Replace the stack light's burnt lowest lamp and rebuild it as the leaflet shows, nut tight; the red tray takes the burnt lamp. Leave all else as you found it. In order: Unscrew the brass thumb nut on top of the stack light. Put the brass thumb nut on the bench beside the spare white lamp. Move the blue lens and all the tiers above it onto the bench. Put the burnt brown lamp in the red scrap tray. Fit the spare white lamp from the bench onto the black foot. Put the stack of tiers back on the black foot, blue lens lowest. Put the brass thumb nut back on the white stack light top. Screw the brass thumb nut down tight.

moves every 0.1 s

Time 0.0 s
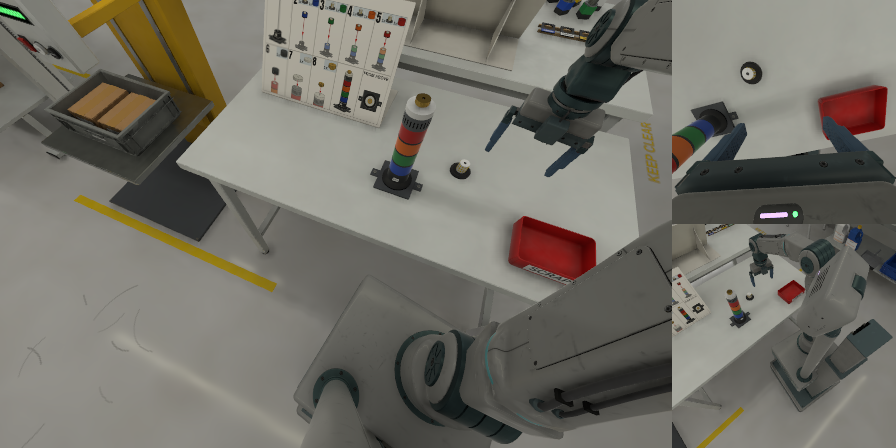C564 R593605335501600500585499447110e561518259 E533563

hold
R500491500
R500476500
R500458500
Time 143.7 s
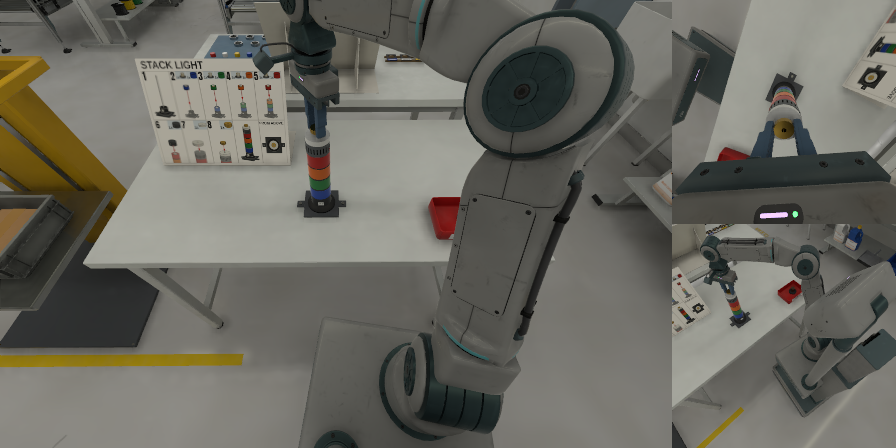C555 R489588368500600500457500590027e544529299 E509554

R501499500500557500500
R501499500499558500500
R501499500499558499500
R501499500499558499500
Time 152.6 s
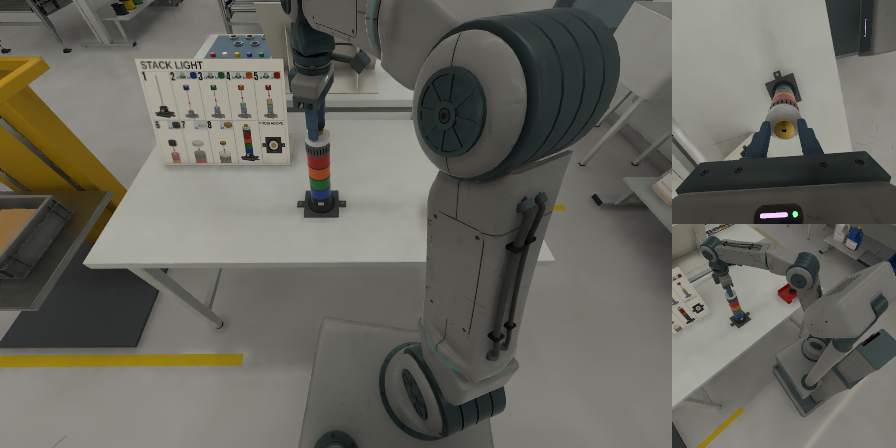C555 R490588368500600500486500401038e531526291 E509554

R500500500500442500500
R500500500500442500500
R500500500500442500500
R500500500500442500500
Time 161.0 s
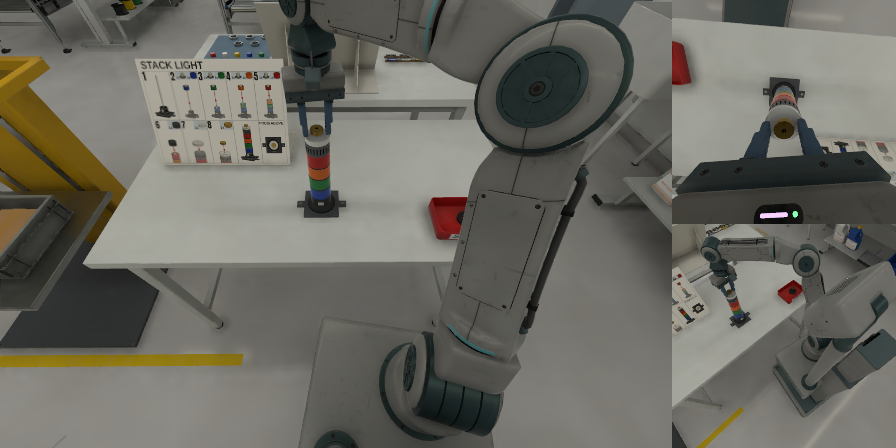C555 R489589368500600500402500479038e548532303 E509554

R499500500500521500500
R500500499500545500500
R500500500500556500500
R500500500500558500500
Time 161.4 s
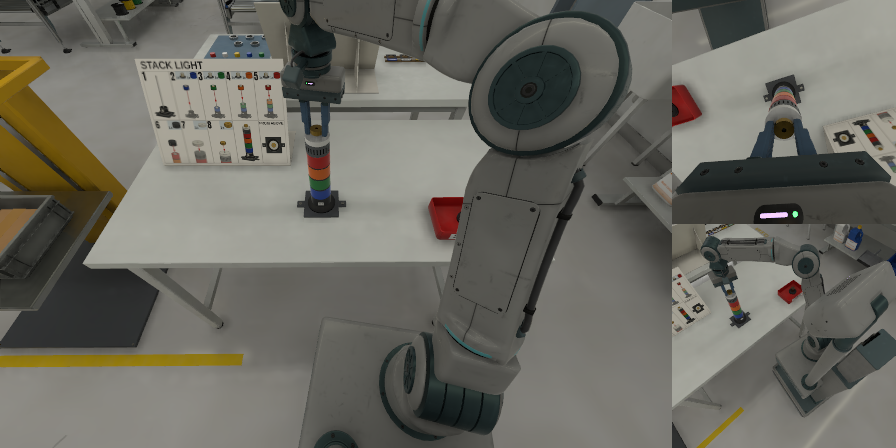C555 R489589368500600500404500529027e546530301 E509554

R500499500500558500500
R500499500500558500500
R500499500499557500500
R500499500499557500500
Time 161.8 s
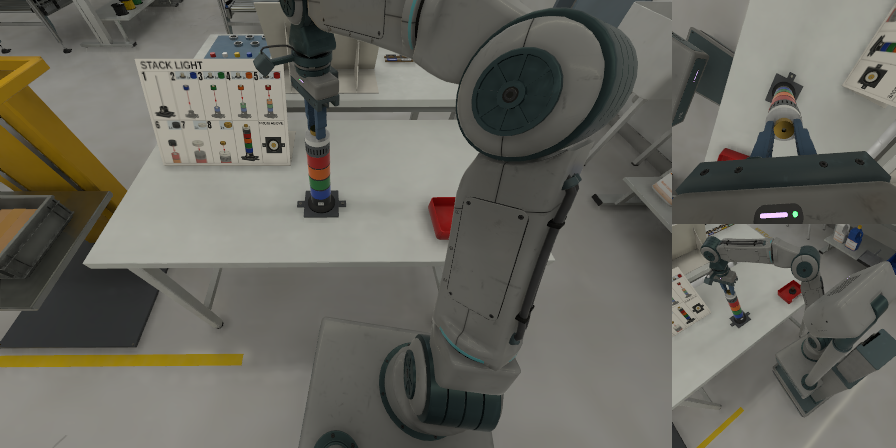C555 R489589368500600500457500590027e542528297 E509554

R500499500499558499500
R500499500499558499500
R500499500499558500500
R500499500500557500500
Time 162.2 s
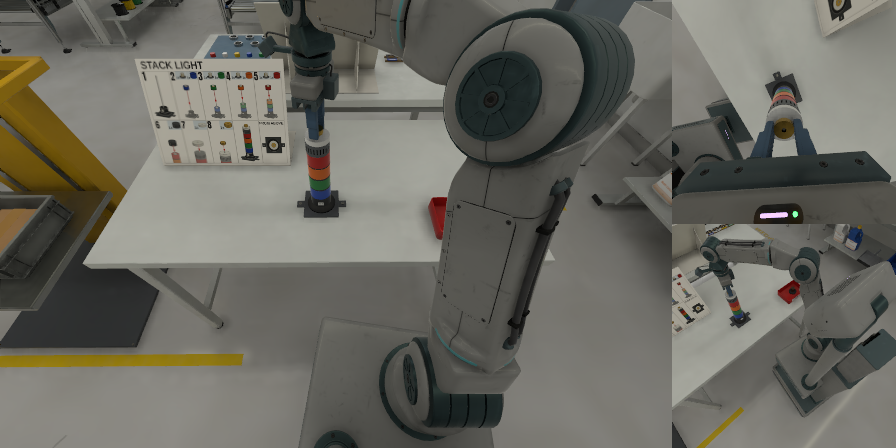C555 R489589368500600500538500593027e538528295 E509554

R500499500500557500500
R500499500500558500500
R500499500499558500500
R500499500499558500500
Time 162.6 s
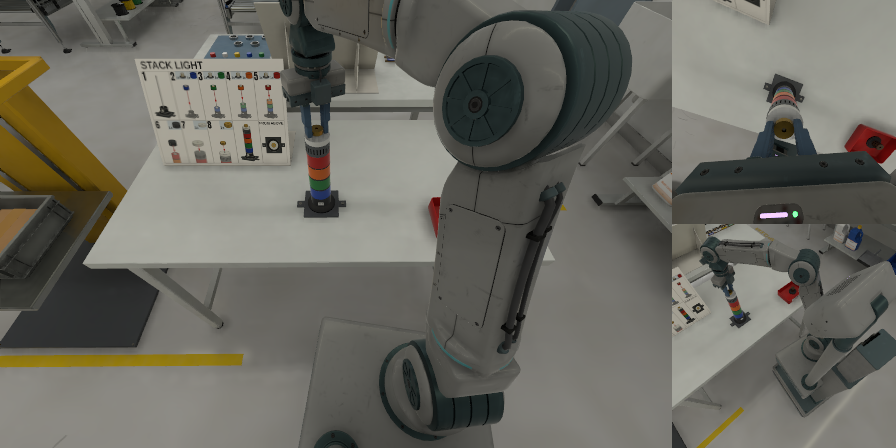C555 R489589368500600500594500535027e535527293 E509554

R500499500500557500500
R500499500500557500500
R500499500500558500500
R500499500500558500500e498499498
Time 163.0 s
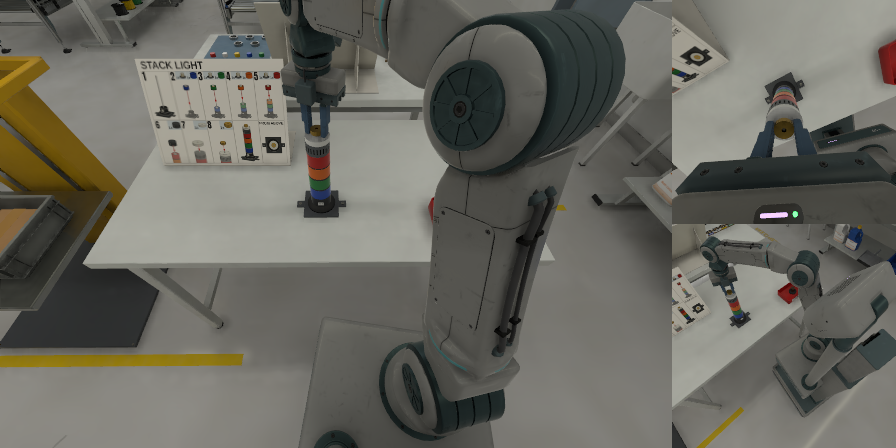C555 R489589368500600500589500455027e533527292 E509554

R500499500500558500500
R500499500500557500500
R500499500500557500500
R500499500499558500500
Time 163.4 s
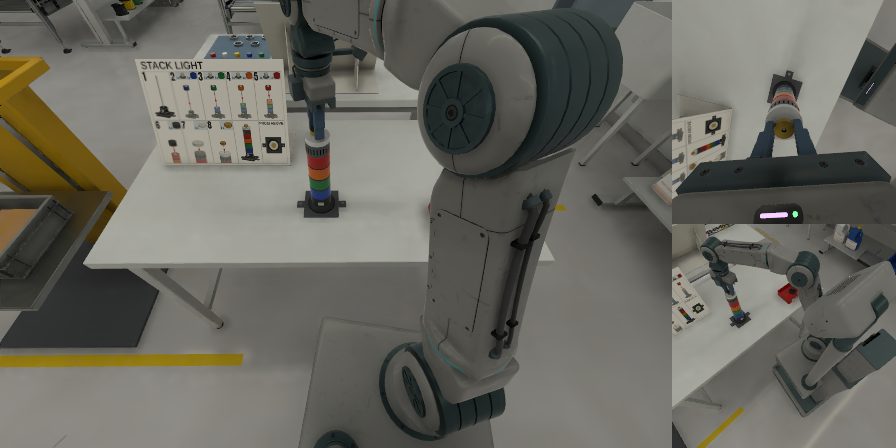C555 R489589368500600500527500404027e531526291 E509554

R500499500499558500500
R500499500499554500500
R500499500500535500500
hold
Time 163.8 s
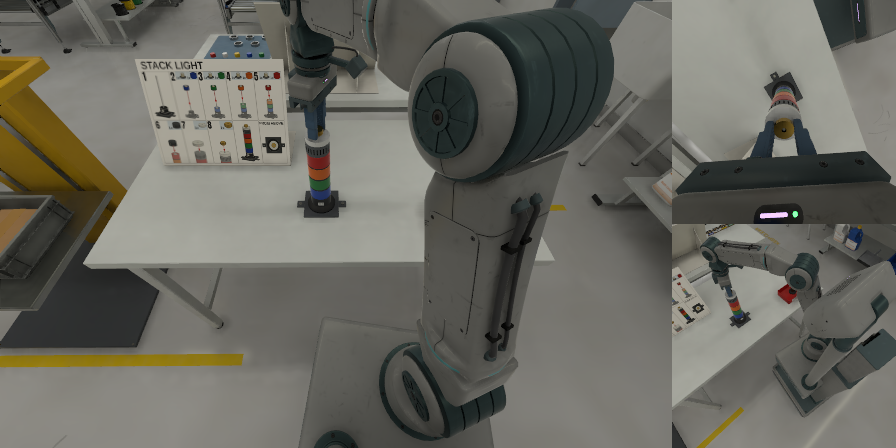C555 R489589368500600500461500408027e530526290 E509554

hold
R500499500500500500500
hold
R500499500500496500511
R500499500500477500500
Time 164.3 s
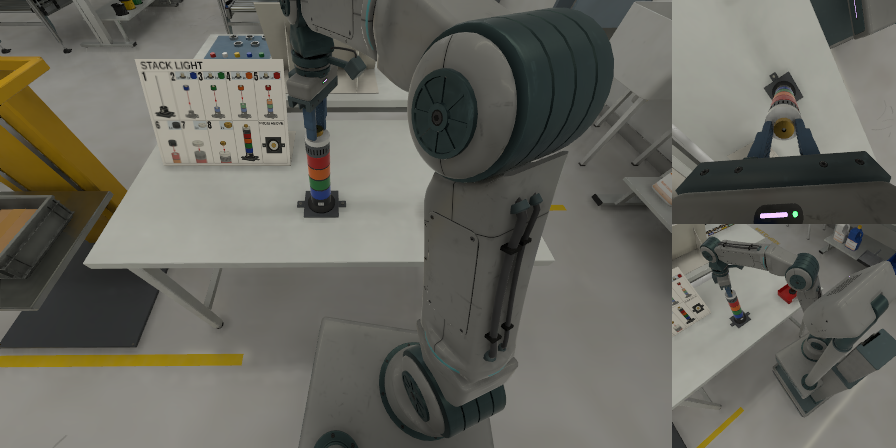C555 R489589368500600500458500409038e529526290 E509554

R500499500500456500500
R500500500500445500500
R501500500500443500500
R501500499500443500500
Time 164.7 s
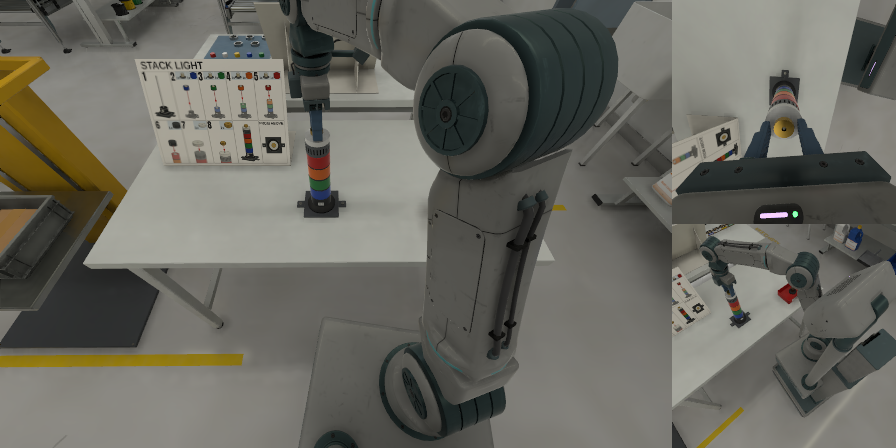C555 R489589368500600500527500404038e531527291 E509554

R500500500500443500500
R500500500500442500500
R500500500500442500500
R501500500500443500500
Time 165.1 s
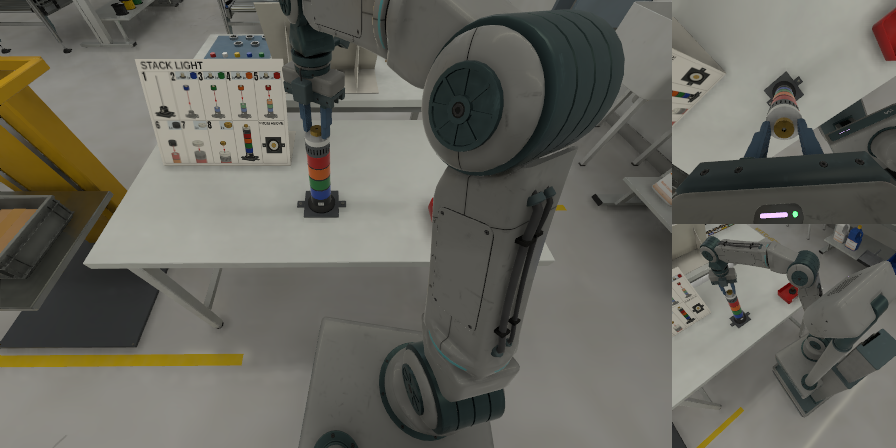C555 R489589368500600500589500455038e533527292 E509554

R501500500500443500500
R500500500500443500500
R500500500500442500500
R500500500500442500500e509502505
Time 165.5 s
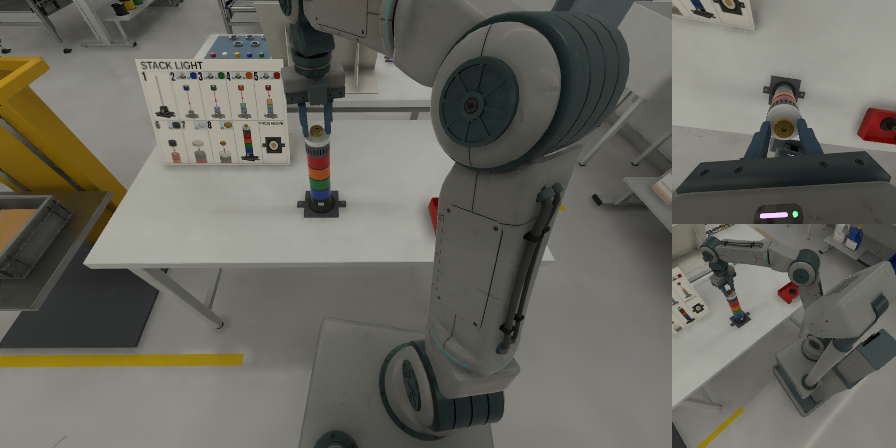C555 R489589368500600500594500535038e535527293 E509554

R501500500500443500500
R501500500500443501500
R500500500500446501500
R500500500500466500500
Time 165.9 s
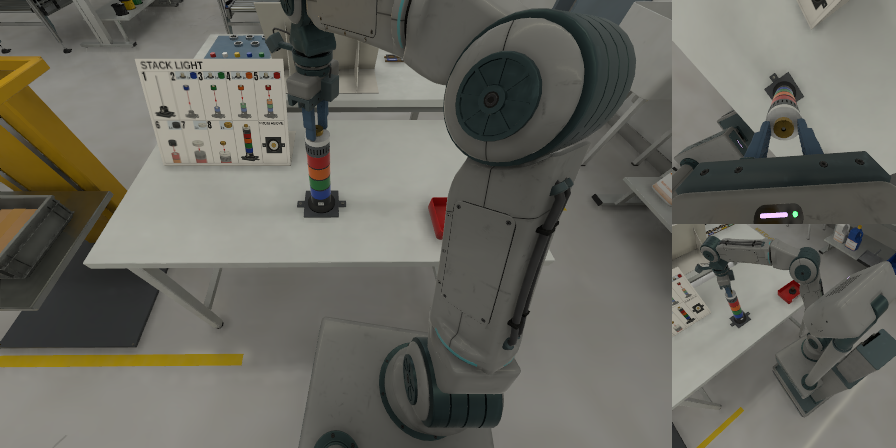C555 R489589368500600500539500592038e539528295 E509554

R500500500500491500481
R500500499500521500500
R500500500500544500500
R500500500500555499500
